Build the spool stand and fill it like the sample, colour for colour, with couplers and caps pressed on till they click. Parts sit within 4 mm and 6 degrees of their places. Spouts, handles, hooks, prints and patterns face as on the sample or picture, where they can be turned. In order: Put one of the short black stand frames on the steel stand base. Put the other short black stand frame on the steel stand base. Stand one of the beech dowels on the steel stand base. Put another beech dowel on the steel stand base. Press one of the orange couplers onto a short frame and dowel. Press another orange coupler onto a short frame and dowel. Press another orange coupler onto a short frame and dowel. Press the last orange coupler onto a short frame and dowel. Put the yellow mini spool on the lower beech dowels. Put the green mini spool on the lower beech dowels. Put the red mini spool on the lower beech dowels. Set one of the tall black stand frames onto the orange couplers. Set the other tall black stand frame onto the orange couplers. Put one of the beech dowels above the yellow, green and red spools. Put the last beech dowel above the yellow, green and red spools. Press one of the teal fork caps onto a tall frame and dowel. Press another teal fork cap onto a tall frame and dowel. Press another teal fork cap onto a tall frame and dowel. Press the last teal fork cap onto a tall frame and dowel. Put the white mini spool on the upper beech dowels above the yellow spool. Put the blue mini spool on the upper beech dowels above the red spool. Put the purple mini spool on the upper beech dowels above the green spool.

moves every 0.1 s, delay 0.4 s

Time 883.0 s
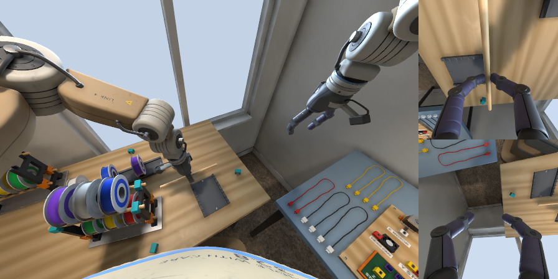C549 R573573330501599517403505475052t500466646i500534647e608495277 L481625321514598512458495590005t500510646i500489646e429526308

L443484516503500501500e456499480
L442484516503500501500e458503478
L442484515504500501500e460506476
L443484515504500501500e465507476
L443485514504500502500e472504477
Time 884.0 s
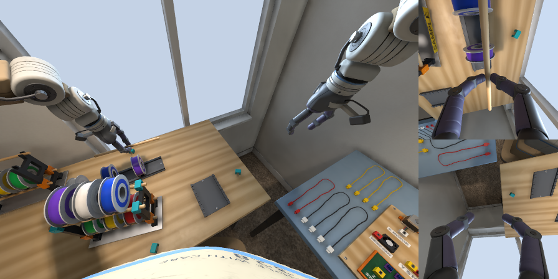C549 R573573330501599517403505475052t500466646i500534647e609495277 L419607343510597523460483590005t500510646i500489646e383520287

L487494503502500501500
L493496501
hold
hold
hold
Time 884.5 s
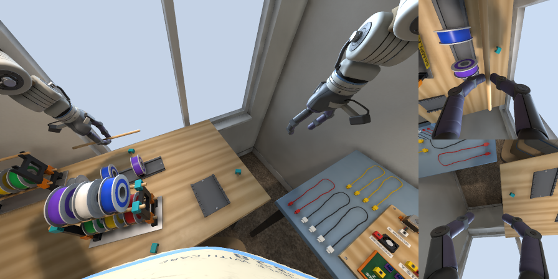C549 R573573330501599517403505475052t500466646i500534647e608495277 L400602348510596527460479589005t500510646i500489646e375522279

hold
hold
L503498498
hold
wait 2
B497502500
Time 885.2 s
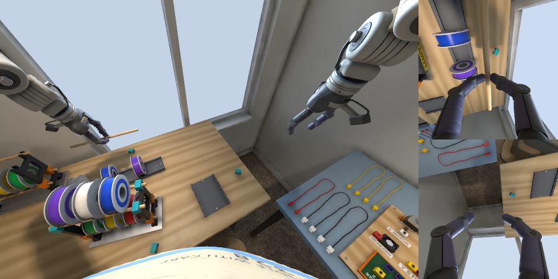C549 R573573330501599517403505475052t500466646i500534647e608495277 L400602348509596527460479589005t500510646i500489646e375522279

B491507500
B483514500
B476520500
B469525500
B463530500
B458534500
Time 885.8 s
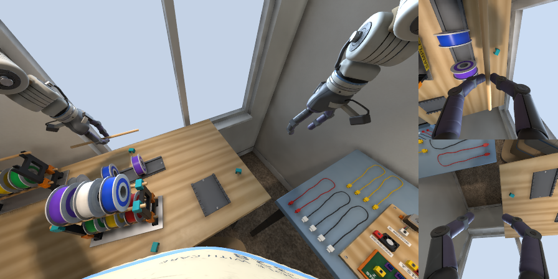C549 R573574329501599517403505475052t500466646i500534647e607495275 L400602347509596527460479589005t500510646i500489646e373521277

B455536499
B454537499
B453538500
L501499499 B455536500
B457534500
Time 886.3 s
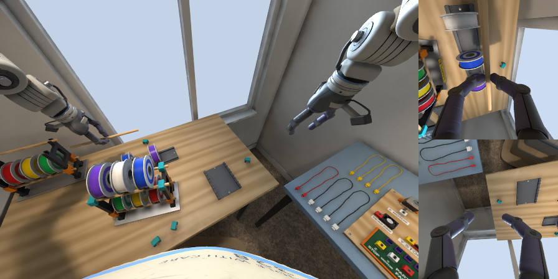C549 R573573329501599517403505475052t500466646i500534647e608495277 L400601347509596527460479589005t500510646i500489646e375521278

B462531500
B466528500
B473522500
B481515500
B489509500
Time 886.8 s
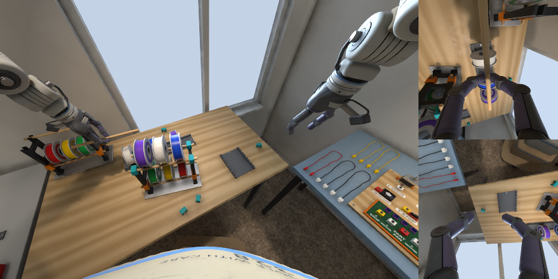C548 R573573330501599517403505475052t500466646i500534647e609495278 L400602348509596527460479589005t500510646i500489646e376522280

hold
hold
hold
hold
hold
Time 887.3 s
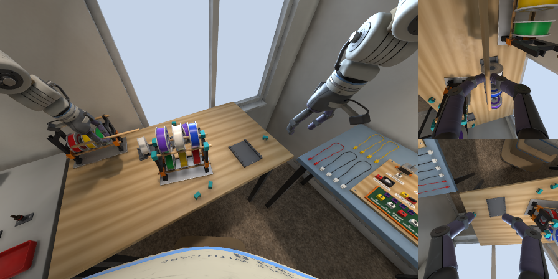C548 R574573331501599517403505475052t500466646i500534647e609495279 L401602349509596527460479589005t500510646i500489646e377522281

hold
hold
hold
L495497500
L488495502
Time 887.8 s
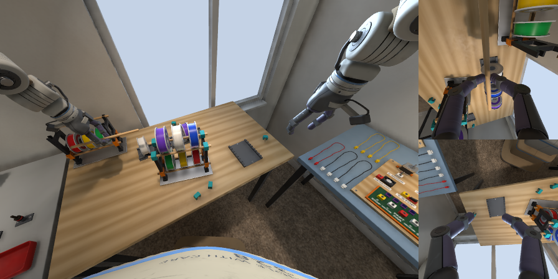C549 R573573330501599517403505475052t500466646i500534647e608495277 L400602348509596527460479589005t500510646i500489646e375522279

L478492506501500500500
L468489509502500501500
L457487512503500501500
L449486515504500501500
L447488517504500502500e508505512
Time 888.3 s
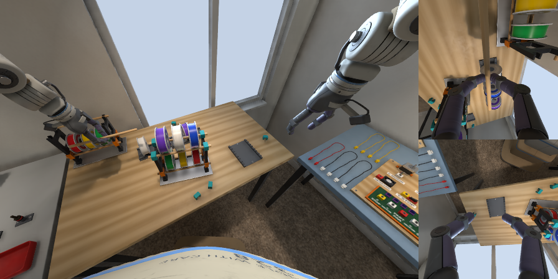C549 R573573330501599517403505475052t500466646i500534647e608495277 L396601349509596527460479589005t500510646i500489646e375521279

L450493515504500502500e514509521
L460502512503500502500
L472510508503500502500
L485512504
L496511500502500501500
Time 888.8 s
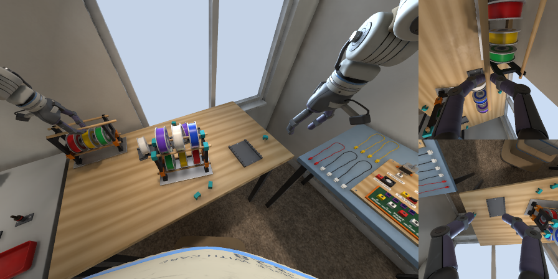C549 R573573330501599517403505475052t500466646i500534647e609495278 L373595357509594532461474588005t500510646i500489646e376522280

L501506498
hold
hold
hold
L502502499499500501500
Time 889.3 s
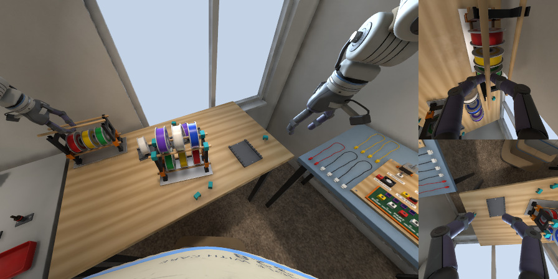C549 R573573330501599517403505475052t500466646i500534647e609495277 L359600361507593536462470587005t500510646i500489646e380528286

L503505499499499502500
L503506499
L502506498500500501500
L502504498
L501502498
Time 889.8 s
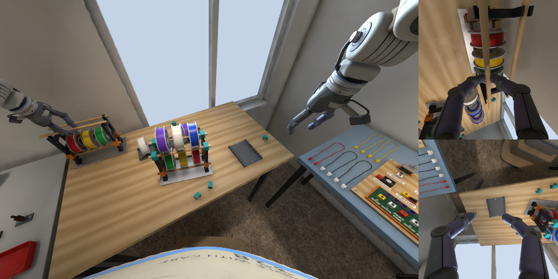C549 R573573330501599517403505475052t500466646i500534647e609495277 L360602361506593535462470587005t500510646i500489646e380528287

hold
hold
L502498498
hold
Lt500495498i500507497
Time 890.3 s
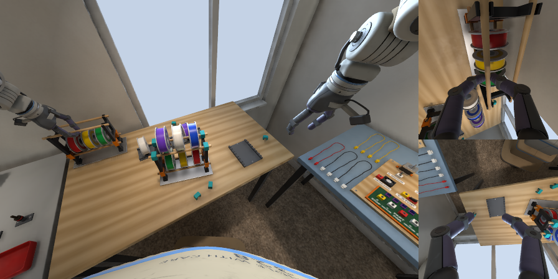C549 R573573330501599517403505475052t500466646i500534647e609495277 L360606361505594535462469587005t500510646i500489646e380530286

Lt500498499i500503499
Lt500501500i500499500
Lt500503500i500497500
L501497497t500505500i500495500
L501492497t500517500i500484500
L502486496t500521500i500480500
L506480493500502501500
L513479488500503501500
L525488480498507502500t500502500i500497500
L535498472497511504500
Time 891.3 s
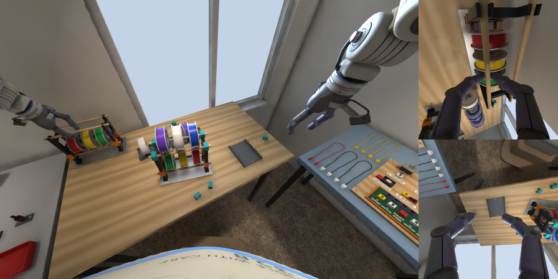C549 R573573330501599517403505475052t500466646i500534647e609495277 L360604361505593535462469587021t500519646i500482647e380529286

L542506467496512505500
L547512465496513504500
L549516464496514503500
L548518464495513503500e497501495
L548518464495512503500
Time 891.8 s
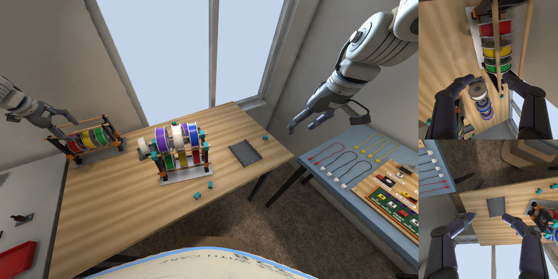C549 R573573330501599517403505475052t500466646i500534647e609495277 L369598353504594533472470591052t500535646i500466647e373525276

L549518464496512503500
L549519464496513502500
L548519465495512502500
L549519466495512502500
L550518467496513502500e523498532
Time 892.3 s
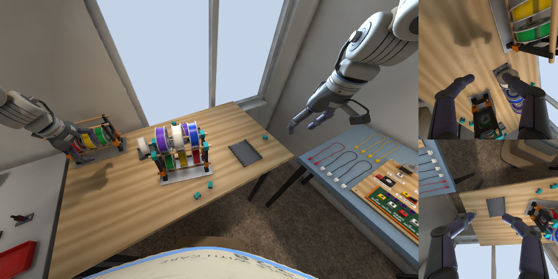C549 R573573330501599517403505475052t500466646i500534647e608495278 L394607334503597525497475597052t500535646i500466647e368527270

L551516468496513502500
L552516470496512502500
L555515475497512502500
L556513480497512502500
L557512486497513501500e565506535
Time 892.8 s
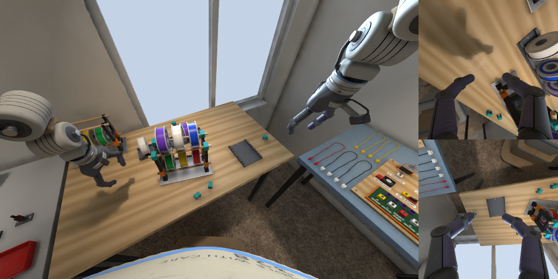C549 R573573330501599517403505475052t500466646i500534647e608495278 L421618316503598518521482596052t500535646i500466647e375527281

L559511491497513501500
L559510498497513502500
L560511503497513502500
L556512507496514501500
L550515510495514500500
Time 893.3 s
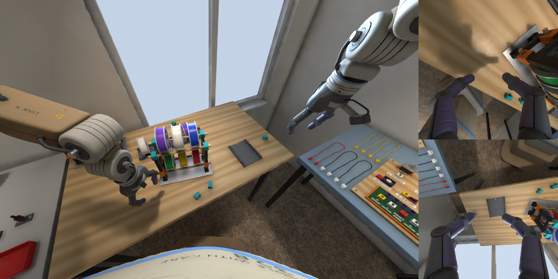C549 R573574330501599517403505475052t500466646i500534647e608495278 L454628303501599511546489588052t500535646i500466647e413531307

L539518511496511500500
L526519509497508499500
L514516506
L505512502500502499500
L500506500
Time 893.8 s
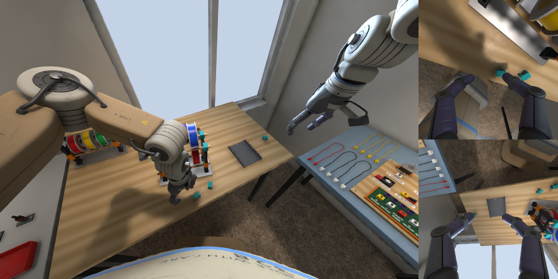C549 R573574330501599517403505475052t500466646i500534647e608495278 L484636306500600502567498574052t500535646i500466647e441539309

hold
hold
hold
hold
hold
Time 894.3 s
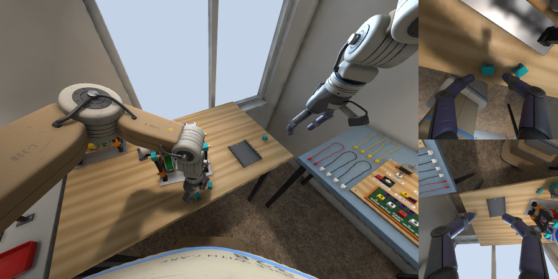C549 R573574330501599517403505475052t500466646i500534647e608495278 L490643308500600500571500570052t500535646i500466647e445544308

L497499500
hold
L498499499
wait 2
L498502499t500495500i500505500
L498506499500500501500
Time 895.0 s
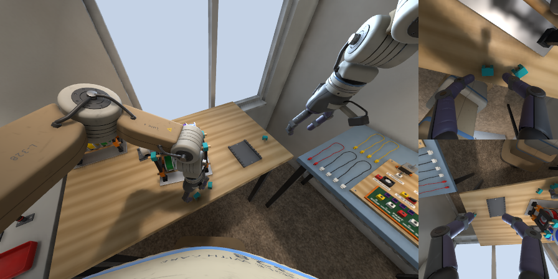C549 R573574330501599517403505475052t500466646i500534647e608495278 L489643308500600500571500570052t500535646i500466647e444544308

L498510500t500495500i500505500
L498512499t500495500i500505500
L498510499t500495500i500505500
L499507499t500495500i500505500
L500504499t500495500i500505500
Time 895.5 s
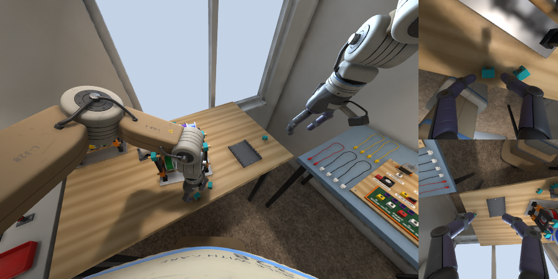C549 R573574330501599517403505475052t500466646i500534647e608495278 L489646309499600500571500570043t500530646i500470647e445546308

L499502499t500495500i500505500
L499500499t500495500i500505500
Lt500495500i500505500
Lt500499500i500501500
Lt500487495i500520492
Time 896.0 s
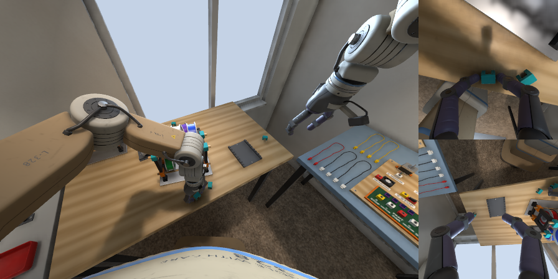C549 R573574330501599517403505475052t500466646i500534647e608495278 L489650309499600500571500570029t500523646i500477647e446548308

Lt500474487i500538479
Lt500465479i500548466
Li500547467
hold
L499498499i500548467
L499492499
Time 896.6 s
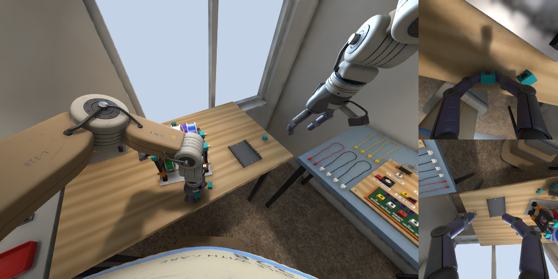C549 R573574330501599517403505475052t500466646i500534647e608495278 L489651309499600500571500570021t500518646i500481646e446549308

L498485498
L491477496501497500500e491483504
L481469492502493500500e481477505
L467467488503487500500e467477504
Re498500503 L454467486503483499500e456477501
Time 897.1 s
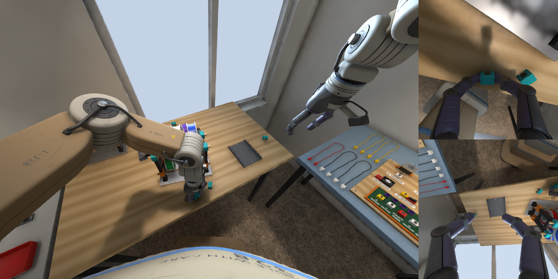C549 R573574330501599517403505475052t500466646i500534647e608495278 L489649309499600500571500570019t500517645i500481646e446548308

L447471487503482499500e447479498
L444474491502483499500e446480492
L443475496501483499500
L442476501501484499500
L443476506500485499500
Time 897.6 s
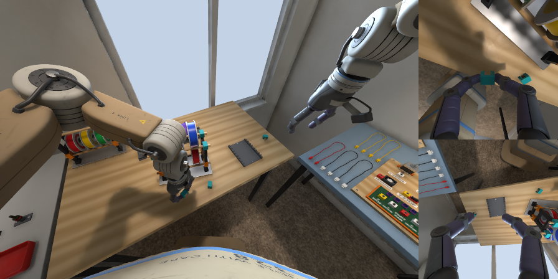C549 R573572330501599517403505475052t500466646i500534647e607494277 L475632304500600505558496582019t500517645i500481646e431534309

L444476512499484499500
L446475518498484499500
L449475522498485500500
L452475525498485500500e477491473
L457477526498486500500e488486481
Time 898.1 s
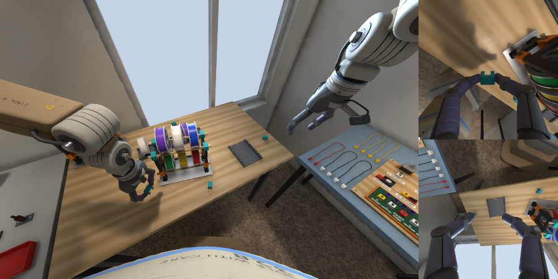C549 R573573330501599517403505475052t500466646i500534647e608495278 L445620304501600509530491595019t500517645i500481646e397525300

L466481522498489501500e496487490
L475485517499492501500e499493496
L483489511500494501500e501496499
L488492507500496501500
L495495503
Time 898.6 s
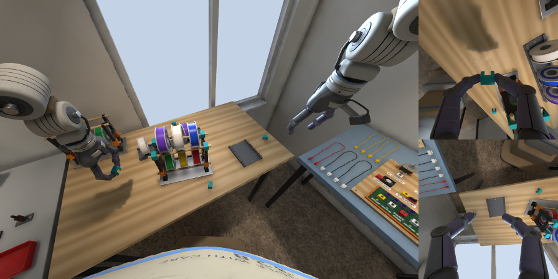C549 R573573330501599517403505475052t500466646i500534647e609495278 L418607317502600505501495600019t500517645i500481646e378520282

hold
L501499499
hold
hold
hold
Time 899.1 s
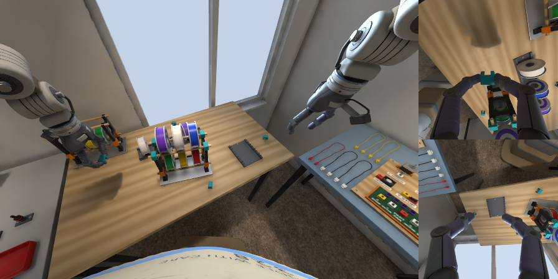C549 R573573330501599517403505475052t500466646i500534647e608495277 L409602323501600504492497600019t500517645i500481646e377517280

hold
L502499498
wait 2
L501498499
hold
B502500500
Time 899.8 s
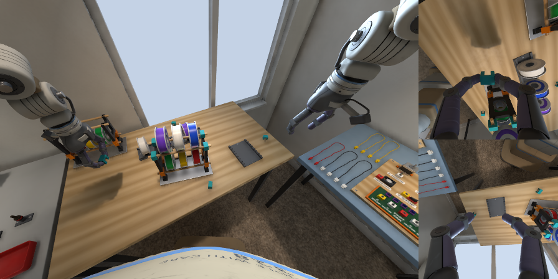C549 R573573330501599517403505475052t500466646i500534647e608495277 L409602323500600504492496600019t500517645i500481646e377517280

B509501500
B518502500
B526503500
B532503500
B536503500
B537504500
B536504500
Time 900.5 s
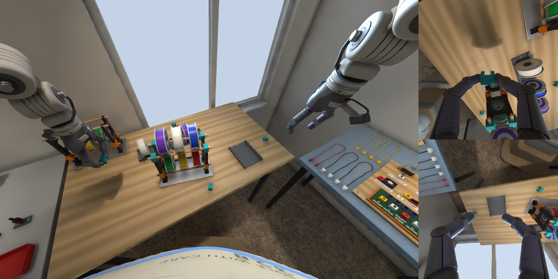C548 R573573331501598517403505475052t500466646i500534647e608495279 L409602324500600504492496600019t500517645i500481646e378517282

B531503500
B525502500
B516501500
hold
hold
